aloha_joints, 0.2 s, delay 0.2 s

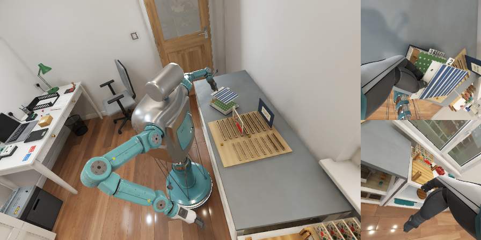R joints 29 121 -63 130 44 -14 60, 323 -467 163, 0 0 -100, 100 0 0, 96, tips 15 -12 123, 21 106 124, 4 106 125. L joints -43 55 53 55 122 -98 56, 189 601 134, 55 -83 0, -11 -7 99, 0, tips 15 -40 124, 21 -52 125, 4 -51 125. Torso joints 328. Base. Camera 549 -661 1076, -40 61 -68, 91 37 -20
[-0.755, 0.955, 0.922, 0.953, 2.126, -1.713, 0.976, 0.00, 0.015, -0.040, 0.124, 0.021, -0.052, 0.125, 0.004, -0.051, 0.125, 0.513, 2.104, -1.097, 2.272, 0.768, -0.242, 1.055, 1.00, 0.015, -0.012, 0.123, 0.021, 0.106, 0.124, 0.004, 0.106, 0.125, 0.328, 0.000, 0.000, 0.000]

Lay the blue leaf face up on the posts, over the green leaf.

[-0.671, 0.978, 0.772, 0.820, 2.076, -1.712, 0.971, 0.00, 0.021, -0.078, 0.102, 0.019, -0.026, 0.110, 0.005, -0.038, 0.118, 0.513, 2.104, -1.098, 2.271, 0.768, -0.241, 1.055, 1.00, 0.015, -0.012, 0.123, 0.021, 0.106, 0.124, 0.004, 0.106, 0.125, 0.328, 0.000, 0.000, 0.000]
